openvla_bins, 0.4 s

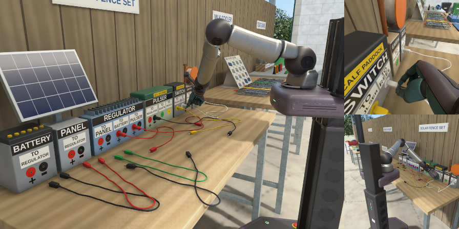R 95 -53 1529, -49 71 51, 51 -24 83, 0, tips 14 37 124, 16 57 126, 6 44 72, -10 40 63, -21 39 58. Base. Camera 425, 0 -96 -27

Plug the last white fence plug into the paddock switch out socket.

137 125 122 128 128 128 40 128 125 128 127 133 128 128 128 128 128 128 129 128 127 129 128 128 128
